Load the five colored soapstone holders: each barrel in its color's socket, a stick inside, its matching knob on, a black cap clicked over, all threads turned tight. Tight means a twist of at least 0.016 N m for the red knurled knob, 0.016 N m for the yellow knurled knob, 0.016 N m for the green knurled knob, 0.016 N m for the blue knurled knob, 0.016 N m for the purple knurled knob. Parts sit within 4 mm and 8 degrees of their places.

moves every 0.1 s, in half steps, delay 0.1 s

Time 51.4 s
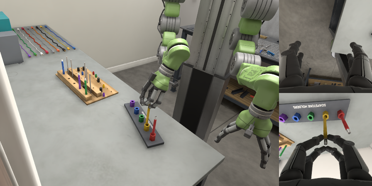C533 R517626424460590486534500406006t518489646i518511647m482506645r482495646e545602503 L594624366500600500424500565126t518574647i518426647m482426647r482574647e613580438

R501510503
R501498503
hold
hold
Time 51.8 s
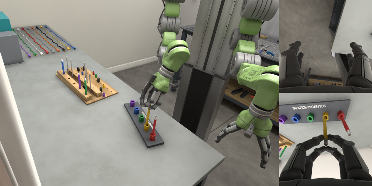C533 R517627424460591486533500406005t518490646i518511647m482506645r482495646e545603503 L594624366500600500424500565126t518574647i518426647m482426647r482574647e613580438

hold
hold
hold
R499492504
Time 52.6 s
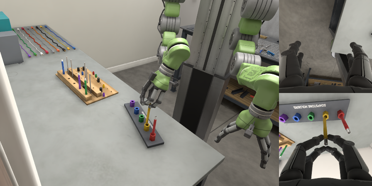C533 R517625425460591486533500406005t518490646i518511647m482506645r482495646e545602503 L594624366500600500424500565126t518574647i518426647m482426647r482574647e613580438

hold
hold
hold
hold
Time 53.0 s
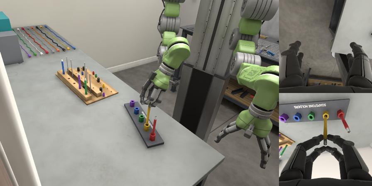C533 R517624425460591486533500406005t518489647i518511647m482506645r482495646e545602503 L594624366500600500424500565126t518574647i518426647m482426647r482574647e613580438

hold
hold
hold
R501500503
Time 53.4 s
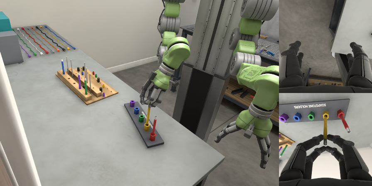C533 R517624425460591486533500406005t518489647i518511647m482506645r482495646e545602503 L594624366500600500424500565126t518574647i518426647m482426647r482574647e613580438

R501504503
R502508501
R502508501
R501508503
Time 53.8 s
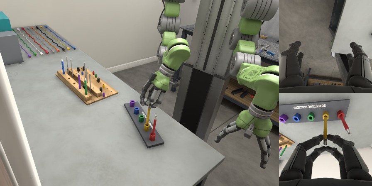C533 R517625425460591486533500406005t518489647i518511647m482506645r482495646e545602503 L594624366500600500424500565126t518574647i518426647m482426647r482574647e613580438

R501510503
R501510503
R501510503
R501510503
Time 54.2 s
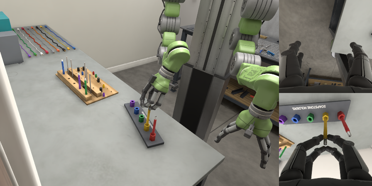C533 R517628424460591486533500406005t518489647i518511647m482506645r482495646e545603503 L594624366500600500424500565126t518574647i518426647m482426647r482574647e613580438

R499510502
R499508502
R499508502
R501510503
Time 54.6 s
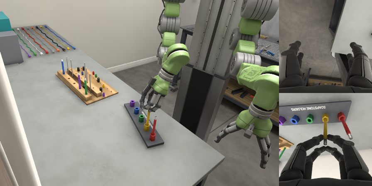C533 R517630424460591486533500406005t518489647i518511647m482506645r482495646e545604504 L594624366500600500424500565126t518574647i518426647m482426647r482574647e613580438

R499510504
R499508504
R499508502
R499506502
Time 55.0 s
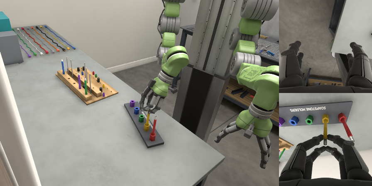C533 R517633424460591486533500406005t518489647i518511647m482506645r482495646e545604505 L594624366500600500424500565126t518574647i518426647m482426647r482574647e613580438

R501502503
R501500503
hold
hold
Rt500505498i500494498m500495498r500505498
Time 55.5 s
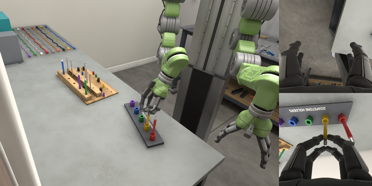C533 R517634424460591486533500406005t518489647i518511647m482506645r482495646e545604505 L594624366500600500424500565126t518574647i518426647m482426647r482574647e613580438

R501496503t500501500i500499500m500499500r500501500
Rt500499500i500501500m500501500r500499500
Rt500498500i500501500m500502500r500498500
Rt500498499i500502499r500498499
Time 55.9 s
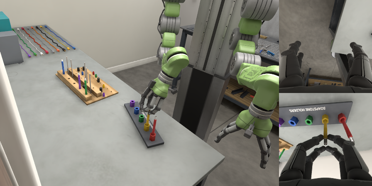C533 R517633424460591486533500406008t518488647i518513647m482507646r482493646e545604505 L594624366500600500424500565126t518574647i518426647m482426647r482574647e613580438

Rt500497500m500503500r500497500
Rt500493500i500507499m500509500r500490500
Rt500494500i500506500m500509501r500490501
Rm500508501
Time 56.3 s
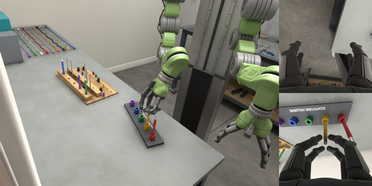C533 R517633424460591486533500406017t518483647i518516646m482512646r482488646e545604505 L594624366500600500424500565126t518574647i518426647m482426647r482574647e613580438

Rt500499500
Rr500498500
hold
Rm500501500
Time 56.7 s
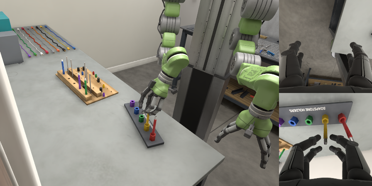C533 R517633424460591486533500406022t518481647i518519647m482518647r482482646e545604505 L594624366500600500424500565126t518574647i518426647m482426647r482574647e613580438

hold
hold
hold
hold
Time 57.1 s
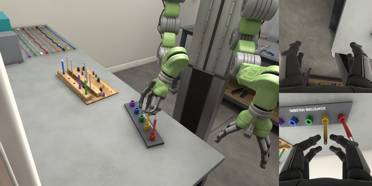C533 R517633424460591486533500406022t518481647i518519647m482519647r482481646e545604505 L594624366500600500424500565126t518574647i518426647m482426647r482574647e613580438

R498484503
R499470504
R501458503
R497454505
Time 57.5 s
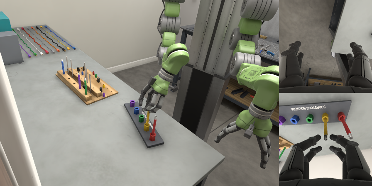C533 R517629424460591486533500406022t518481647i518519647m482519647r482481646e545604504 L594624366500600500424500565126t518574647i518426647m482426647r482574647e613580438

R478462519
R455474534
R434484550
R418492560
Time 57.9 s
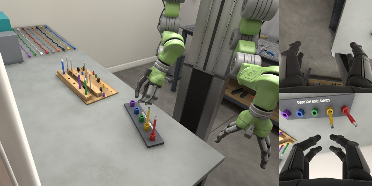C533 R512622428460591486534500406022t518481647i518519647m482519647r482481646e544602504 L594624366500600500424500565126t518574647i518426647m482426647r482574647e613580438

R410498567500500500500
R409498569
R410498567
R409498566
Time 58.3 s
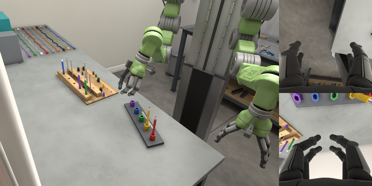C533 R491621443461591485534499406022t518481647i518519647m482519647r482481646e540604513 L594624366500600500424500565126t518574647i518426647m482426647r482574647e613580438

R412498565502498501500
R410498567
R409498566
R409498566
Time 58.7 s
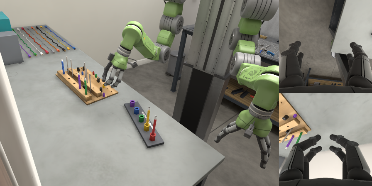C533 R473621455461591485535500406022t518481647i518519647m482519647r482481646e537605517 L594624366500600500424500565126t518574647i518426647m482426647r482574647e613580438

R410498567499500502500
R412498565
R413498564502498501500
R417500562
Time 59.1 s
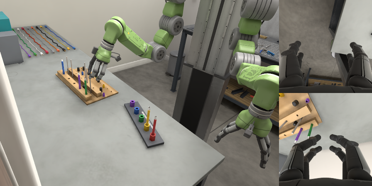C533 R453621470461591484535499406022t518481647i518519647m482519647r482481646e530604519 L594624366500600500424500565126t518574647i518426647m482426647r482574647e613580438

R431506552
R448512540
R471516524
R490518510499500502500
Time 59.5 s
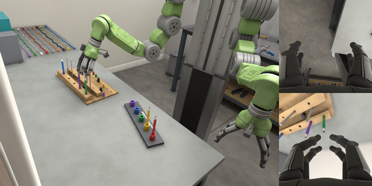C533 R436623481461591485536500407022t518481647i518519647m482519647r482481646e523603519 L594624366500600500424500565126t518574647i518426647m482426647r482574647e613580438

R501510503
R502502501
hold
hold
hold
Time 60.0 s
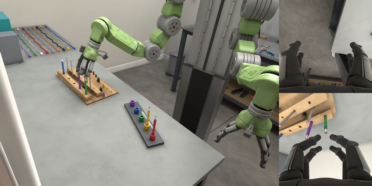C533 R436625482461591484536500407022t518481647i518519647m482519647r482481646e523604520 L594624366500600500424500565126t518574647i518426647m482426647r482574647e613580438

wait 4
R504498501
hold
hold
hold
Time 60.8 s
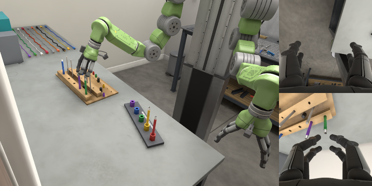C533 R436625482461591484536500407022t518481647i518519647m482519647r482481646e523604520 L594624366500600500424500565126t518574647i518426647m482426647r482574647e613580438

R502500501500496500500
R502502501500492500500
R503502499500488500500
R501504498500482500500
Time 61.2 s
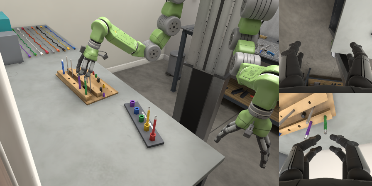C533 R436626482461591483540500408022t518481647i518519647m482519647r482481646e523604520 L594624366500600500424500565126t518574647i518426647m482426647r482574647e613580438

R501504498500482500500
R503504499500486500500
R502512501500490500500
R502522501
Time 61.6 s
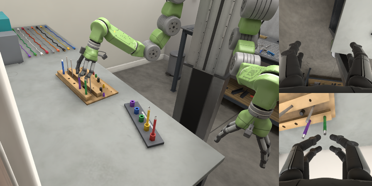C533 R436627481464591479550500413022t518481647i518519647m482519647r482481646e523604521 L594624366500600500424500565126t518574647i518426647m482426647r482574647e613580438

R502528501
R502530501t500503500i500497500m500497500r500502500
R502526501t500506500i500495500m500495500r500504500
R502518501i500495500m500495500r500504500
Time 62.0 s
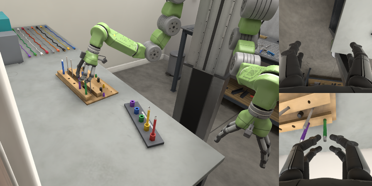C533 R436633481464591478551500414020t518482647i518518647m482518647r482482646e525605522 L594624366500600500424500565126t518574647i518426647m482426647r482574647e613580438

R502508501t500506500i500495500m500495500r500504500
Rt500505500i500495500m500495500r500505500
Rt500505500i500495500m500495500
Rt500501500i500499500m500495500r500505500
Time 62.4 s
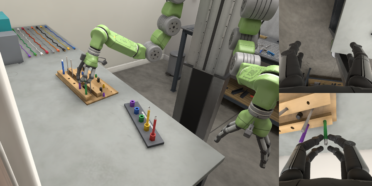C533 R436635481464591478551500414008t518489647i518513647m482512647r482487646e526605522 L594624366500600500424500565126t518574647i518426647m482426647r482574647e613580438

Rm500494500r500505500
Rm500494500r500505500
Rr500505500
Rt500504498i500496498m500497498r500502499
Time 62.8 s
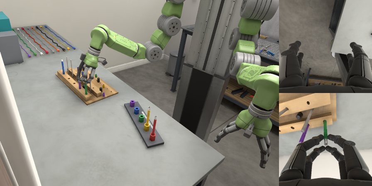C533 R436635481464591478551500414009t518489647i518513647m482506647r482492647e526605522 L594624366500600500424500565126t518574647i518426647m482426647r482574647e613580438

Rt500507497i500490496m500493496r500507496
R502486501t500510496i500486494m500488493r500511494
R502470501
R502458501i500487495m500489495
R502454501m500490495
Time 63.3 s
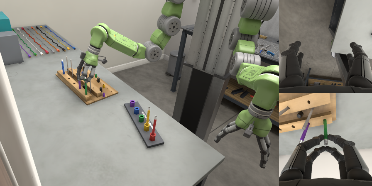C533 R436632481464591478551500414006t518490647i518512646m482505646r482493646e525605522 L594624366500600500424500565126t518574647i518426647m482426647r482574647e613580438

R511460498
R524470490500502500500
R545478477500508500500
R564484466500512500500
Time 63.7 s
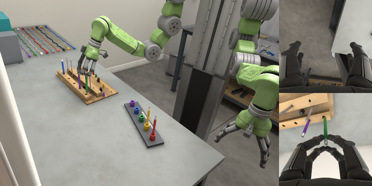C533 R438624480464591478551500414006t518490647i518512647m482505646r482493646e524604521 L594624366500600500424500565126t518574647i518426647m482426647r482574647e613580438

R576488460500514500500
R584492456500514500500
R589494452500516500500
R592494451500516500500
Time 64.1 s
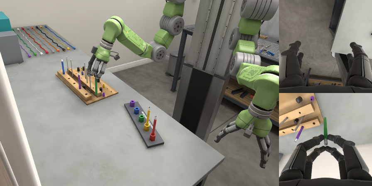C533 R454621471461590482542500409006t518490647i518512647m482505646r482493646e532605520 L594624366500600500424500565126t518574647i518426647m482426647r482574647e613580438

R592496451498516499500
R594498451498516499500
R594496451499516497500
R594496451499516497500
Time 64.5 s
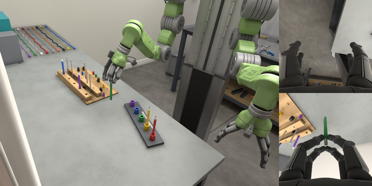C533 R474620460459590487530500405006t518490647i518512647m482505646r482493646e539605520 L594624366500600500424500565126t518574647i518426647m482426647r482574647e613580438

R593498450500516500500
R590498450500516500500
R585500454499514497500
R577502458499514497500
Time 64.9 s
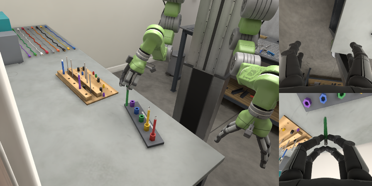C533 R492620450457590492519501402006t518490647i518512647m482505646r482493646e542603516 L594624366500600500424500565126t518574647i518426647m482426647r482574647e613580438

R567506466498512499500
R550510476498508499500
R529514486
R512516496499502497500
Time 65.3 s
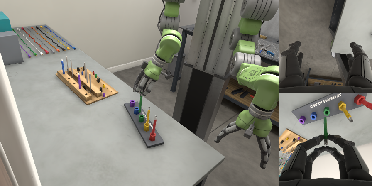C533 R508621441457590496509500400006t518490647i518512647m482505646r482493646e544601511 L594624366500600500424500565126t518574647i518426647m482426647r482574647e613580438

hold
hold
hold
hold
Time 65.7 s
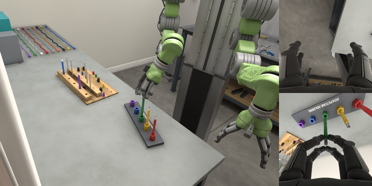C533 R511624440458591497507500400006t518490647i518512647m482505646r482493646e544602510 L594624366500600500424500565126t518574647i518426647m482426647r482574647e613580438

hold
hold
hold
hold
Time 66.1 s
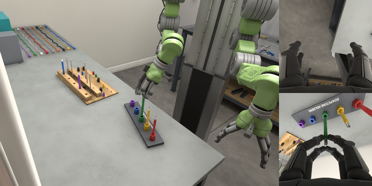C533 R511624440458591497507500400006t518490647i518512647m482505646r482493646e544602510 L594624366500600500424500565126t518574647i518426647m482426647r482574647e613580438

hold
R498500503
hold
hold
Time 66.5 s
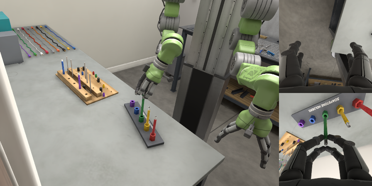C533 R511624440458591497507500400006t518490647i518512647m482505646r482493646e544602510 L594624366500600500424500565126t518574647i518426647m482426647r482574647e613580438

hold
R501500503
R501504503500502500500
R502506504
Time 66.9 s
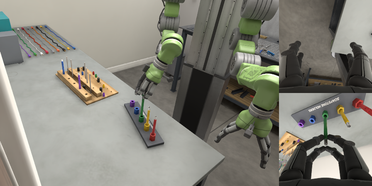C533 R511624440458591497507500400006t518490647i518512647m482505646r482493646e544602510 L594624366500600500424500565126t518574647i518426647m482426647r482574647e613580438

R503508502500504500500
R502508501
R501508503500502500500
R501510503
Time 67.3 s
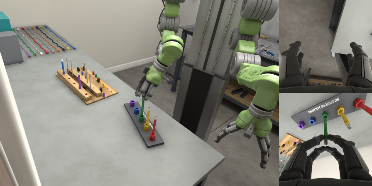C533 R511626440458591498505500400006t518490647i518512647m482505646r482493646e544603510 L594624366500600500424500565126t518574647i518426647m482426647r482574647e613580438

R501510503
R501510503
R501510503
R499510504
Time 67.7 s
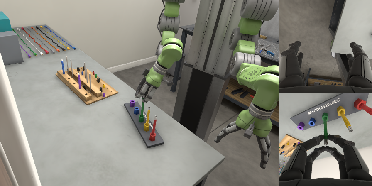C533 R511628440458591498504500400006t518490647i518512647m482505646r482493646e544604511 L594624366500600500424500565126t518574647i518426647m482426647r482574647e613580438

R499510504
R501510503
R501510503
R501508503
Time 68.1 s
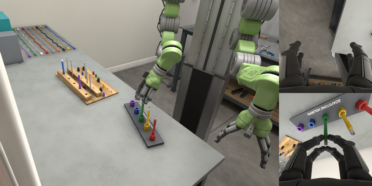C533 R511631440458591498504500400006t518490647i518512647m482505646r482493646e544605512 L594624366500600500424500565126t518574647i518426647m482426647r482574647e613580438

R499510504
R501510503
R499508502
R501506503
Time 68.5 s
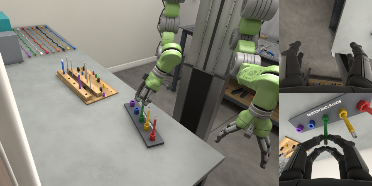C533 R511633440458591498505500400006t518490647i518512647m482505646r482493646e544606512 L594624366500600500424500565126t518574647i518426647m482426647r482574647e613580438

hold
hold
Rt500504498i500494498m500495498r500505498
R498498503t500501500i500499500m500499500r500501500
Rt500499500i500501500m500501500r500499500
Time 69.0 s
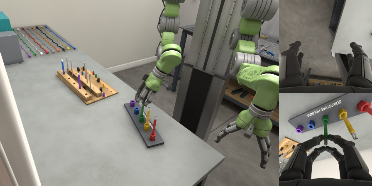C533 R511634440458591498505500400006t518490647i518512647m482505646r482493646e544606513 L594624366500600500424500565126t518574647i518426647m482426647r482574647e613580438

Rt500498500i500502500m500502500r500498500
Rt500498499i500502499m500502499r500498499
Rt500497500i500503500m500503500r500497500
R501498503t500493500i500507500m500511500r500491500
Ri500505500r500491501
